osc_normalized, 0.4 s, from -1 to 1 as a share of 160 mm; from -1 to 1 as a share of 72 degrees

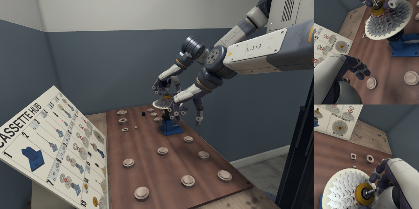R 539 11 999, 0 -1 -100, 100 -8 0, 29, tips 16 16 107, 16 78 107, 7 44 72, -10 40 62, -21 40 57. L 462 177 963, 0 0 -100, -91 42 0, 61, tips 15 -8 124, 24 -85 125, 6 -85 125, -10 -40 66, -21 -39 60. Base. Camera 488 693 1210, 13 -93 -34, -99 -13 -5

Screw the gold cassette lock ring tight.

[-0.001, 0.002, -0.008, 0.007, 0.002, 0.070, 0.39, 0.000, 0.000, 0.000, 0.000, 0.000, 0.000, 0.000, -0.002, 0.006, 0.000, 0.007, 0.020, -0.004, -0.007, 0.009, 0.000, 0.000, 0.000, 0.000, 0.000, 0.000, -0.28, 0.000, 0.000, 0.000, 0.000, 0.000, 0.000, 0.000, 0.000, 0.000, 0.000, 0.000, 0.000, 0.000, 0.000, 0.000, 0.000, 0.000, 0.000]
